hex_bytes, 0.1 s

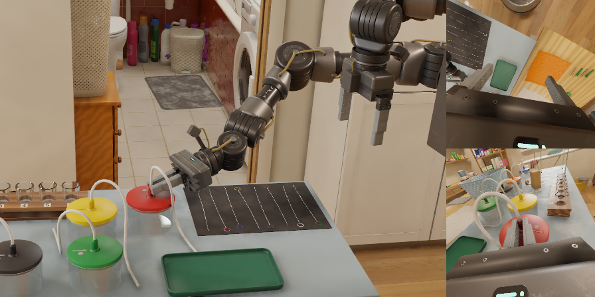R -110 805 1474, -82 23 -52, -53 0 85, 10. L 293 556 1302, 0 100 0, 37 0 -93, 110. Camera 904, 2 43 90, 100 -6 0

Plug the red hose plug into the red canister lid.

7E5804813800800800FFA800800800800800800000
